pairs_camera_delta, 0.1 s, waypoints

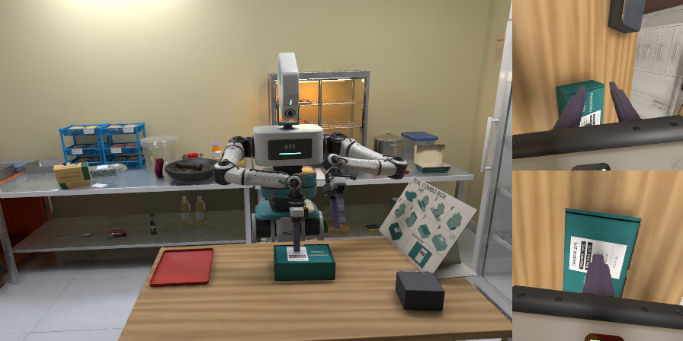R 157 300 1391, 2 99 10, 4 -10 99, 0. L 324 203 1400, 3 92 -40, 14 -40 -91, 49. Base. Camera 768, -3 -96 -27

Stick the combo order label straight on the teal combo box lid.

R: position x=+0 y=-8 z=+28 rotation rx=-0.5 ry=-0.4 rz=-0.4 | L: position x=+33 y=-12 z=-11 rotation rx=+7.3 ry=-4.8 rz=+1.7 grip=+6 | base forward=+0 left=+0 turn_left=+0.0
